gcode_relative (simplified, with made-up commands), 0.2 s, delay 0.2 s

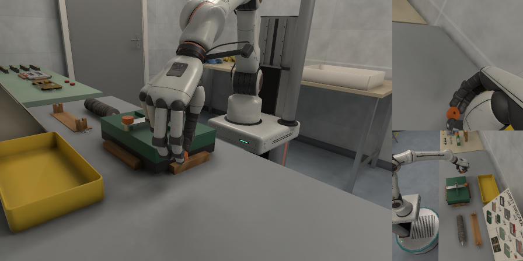R 683 295 906, 0 0 -100, 93 36 -1, 21, tips 22 46 176, 33 89 178, 9 87 177, -15 61 80, -31 59 72. Camera 1016 686 1145, -65 -67 -35, -73 68 4

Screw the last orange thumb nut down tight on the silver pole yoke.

G91 G1 X-27.6 Y-34.2 Z17.2 A-0.1 B0.0 C3.5 S5.6
